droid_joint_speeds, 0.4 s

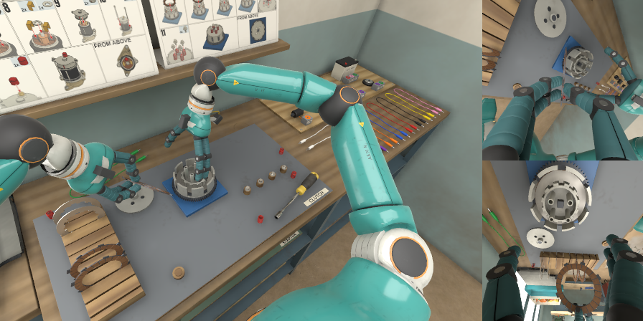R joints 137 60 -89 81 -54 79 41, 571 -74 181, -2 35 -94, -99 -13 -2, 126, tips 0 -75 145, 12 74 147, -12 74 147. L joints 130 74 -70 103 -61 73 3, 518 76 241, 15 -51 -85, 48 -72 51, 0, tips 0 8 145, 12 -7 147, -12 -8 146. Torso joints 345. Base. Camera 130 133 692, 50 -47 -73, -60 -79 9

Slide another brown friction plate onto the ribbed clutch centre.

[-0.24, 0.22, 0.30, 0.19, 0.39, -0.51, 0.13, 0.00, 0.000, 0.000, 0.000, 0.000, 0.000, 0.000, 0.000, 0.000, 0.000, -0.36, -0.24, 0.25, -0.44, 0.23, -0.10, -1.25, 1.00, 0.000, 0.000, 0.000, 0.000, 0.000, 0.000, 0.000, 0.000, 0.000, 0.000, 0.000, 0.000, 0.000]
